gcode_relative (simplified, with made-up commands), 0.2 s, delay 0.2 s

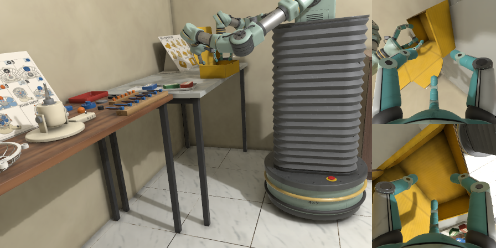R 532 -123 855, 0 1 -100, -36 93 0, 75, tips 0 -45 146, 39 22 147, -39 23 147. L 574 115 907, 2 -86 -51, -9 51 -86, 75, tips 0 45 147, 39 -23 147, -39 -22 147. Base. Camera 65 1673 1029, 37 -88 -30, -93 -36 -10

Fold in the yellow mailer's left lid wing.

T1 G91 G1 X1.3 Y-0.3 Z-25.4 A0.0 B0.0 C0.0 S75.6
T2 G91 G1 X10.9 Y-6.7 Z-1.5 A-3.9 B5.7 C2.5 S75.2
